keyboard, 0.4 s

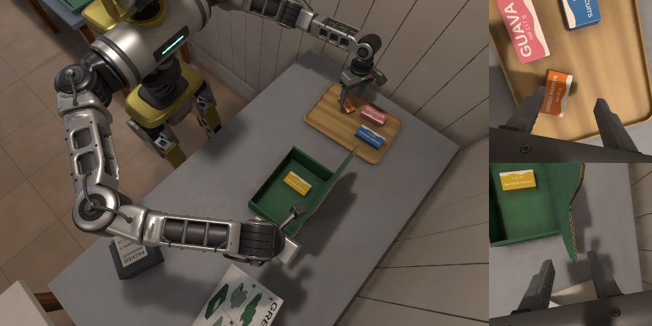R 95 683 78, 36 93 11, 76 -23 -61, 42. L 393 840 609, 7 98 -19, -92 -1 -39, 63. Base. Camera 926, 0 92 38, 100 0 0

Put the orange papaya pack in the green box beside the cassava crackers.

L> d8 f3 w13 e1
